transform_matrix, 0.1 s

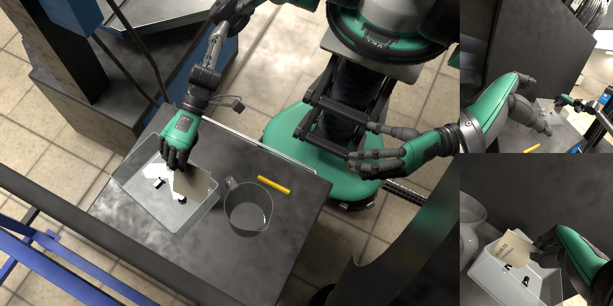R 584 -292 908, 44 1 -90, 89 7 44, 0, tips 17 44 124, 23 53 125, 4 54 125, -11 45 120, -27 51 109. L 418 67 1097, 8 -92 -39, -93 7 -36, 96, tips 15 12 123, 21 -106 124, 4 -106 125, -13 -107 122, -28 -104 102. Camera 830 8 1826, -33 -21 -92, -48 88 -3
right matrix: -0.065 0.893 0.445 0.584 0.998 0.066 0.012 -0.292 -0.019 0.445 -0.895 0.908; gripper: 0.000; thumb: 0.017 0.044 0.124; index: 0.023 0.053 0.125; middle: 0.004 0.054 0.125; ring: -0.011 0.045 0.120; little: -0.027 0.051 0.109
left matrix: -0.359 -0.930 0.083 0.418 -0.390 0.069 -0.918 0.067 0.848 -0.362 -0.387 1.097; gripper: 0.096; thumb: 0.015 0.012 0.123; index: 0.021 -0.106 0.124; middle: 0.004 -0.106 0.125; ring: -0.013 -0.107 0.122; little: -0.028 -0.104 0.102

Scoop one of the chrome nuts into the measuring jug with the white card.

right matrix: -0.004 0.899 0.437 0.584 1.000 0.010 -0.012 -0.290 -0.015 0.437 -0.899 0.909; thumb: 0.011 0.068 0.112; index: 0.019 0.037 0.118; middle: 0.005 0.045 0.121
left matrix: -0.359 -0.930 0.083 0.418 -0.390 0.068 -0.918 0.067 0.848 -0.362 -0.387 1.097
